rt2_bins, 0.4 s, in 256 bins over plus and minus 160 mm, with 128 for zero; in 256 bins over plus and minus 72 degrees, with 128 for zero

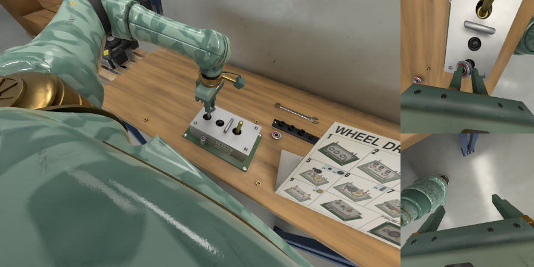R 119 -528 129, 0 -1 -100, 1 -100 1, 110. L 388 232 152, 5 -1 -100, -99 -15 -5, 22. Base. Head 40 60. Camera 103 41 540, 38 32 -87, 64 -77 0

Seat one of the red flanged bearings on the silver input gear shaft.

0 128 128 128 128 128 128 0 127 128 125 127 128 128 209 128 128 128 128 128
